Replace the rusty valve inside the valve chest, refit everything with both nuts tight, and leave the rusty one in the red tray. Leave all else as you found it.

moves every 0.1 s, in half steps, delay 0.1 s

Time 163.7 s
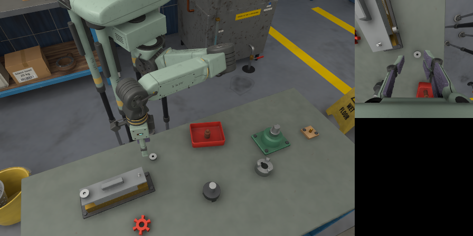C550 R466676362500600499472501596046e535628420

R513562511500420500500e519522513
R506552506500440500500e514534499
R500534502500464500500e508528494
R500516500500482500500
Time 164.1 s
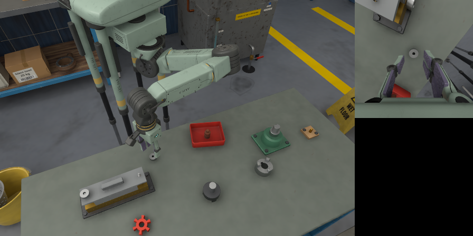C550 R470688365500600500424500565046e539635423

hold
hold
hold
R500510498500482500500
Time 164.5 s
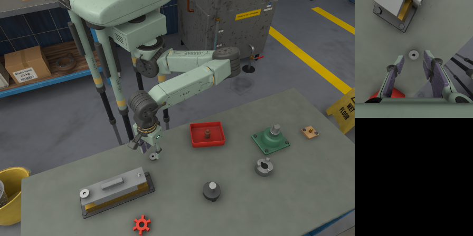C550 R470690365500600500419500559046e540636423

R500522498500462500500
R500528500500446500500
R500528500500436500500
R500524500500442500500e500500500
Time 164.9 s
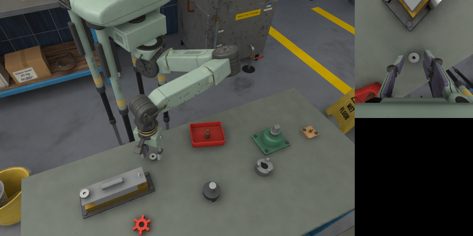C550 R470695365500600500405500531046e539634423

R500518500500456500500e508530492
R500512500500470500500e508528494
R500508500500480500476
R500504500500488500500
